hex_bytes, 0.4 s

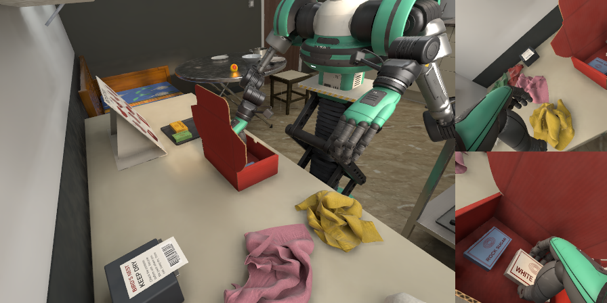R -16 473 708, -1 100 0, -86 -1 -51, 51, tips 16 11 124, 21 77 125, 4 77 125, -13 77 121, -28 91 109. L 257 305 457, -1 100 0, 87 0 50, 78, tips 15 0 124, 21 -93 125, 4 -93 125, -13 -94 121, -27 -95 107. Base. Camera 1298, -4 54 84, 100 8 0

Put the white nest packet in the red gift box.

7FA8018188008008009F980080080080080080080080080080080080080080080080080080080080080030E800800800800800800800800800800800800800800800800800800
